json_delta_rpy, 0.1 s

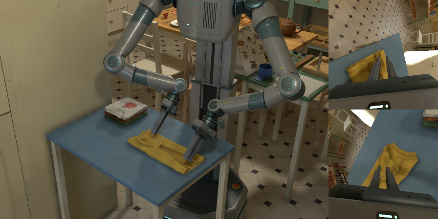R 431 -97 862, 65 -21 -73, -76 -20 -62, 18. L 541 132 857, 68 -23 -70, 62 -34 71, 20. Base. Camera 1986 737 1977, -78 -39 -49, -45 89 1

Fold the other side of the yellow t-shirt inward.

{"right": {"position": {"x": 1.8, "y": -1.7, "z": 3.9}, "rotation": {"roll": 1.1, "pitch": 2.0, "yaw": -1.7}, "grip": 0.13}, "left": {"position": {"x": -0.6, "y": -3.7, "z": 3.8}, "rotation": {"roll": 1.7, "pitch": 1.5, "yaw": -2.2}}}
